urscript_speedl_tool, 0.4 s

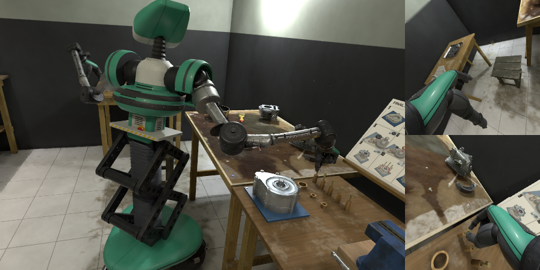R 515 507 911, 0 100 0, 69 0 72, 0, tips 15 36 124, 16 57 125, 6 44 69, -10 40 61, -21 39 55. L -686 355 1649, 0 100 0, -50 0 -86, 96, tips 15 12 123, 21 -106 124, 4 -106 125, -13 -107 122, -28 -104 102. Base. Camera 581, 2 39 92, 100 -6 0

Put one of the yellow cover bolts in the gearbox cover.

speedl(in_tool([0.000, 0.000, -0.049, 0.00, 0.00, 0.00]), a=5) # right
rq_move(254) # right
set_thumb([0.000, 0.000, 0.000]) # right
set_index([0.000, 0.000, 0.000]) # right
set_middle([0.000, 0.000, -0.007]) # right
set_ring([0.001, 0.002, -0.010]) # right
set_little([-0.001, 0.003, -0.005]) # right
speedl(in_tool([0.000, 0.000, 0.000, 0.00, 0.00, 0.00]), a=5) # left
rq_move(0) # left
set_thumb([0.000, 0.000, 0.000]) # left
set_index([0.000, 0.000, 0.000]) # left
set_middle([0.000, 0.000, 0.000]) # left
set_ring([0.000, 0.000, 0.000]) # left
set_little([0.000, 0.000, 0.000]) # left
set_base([0.000, 0.000, 0.000])
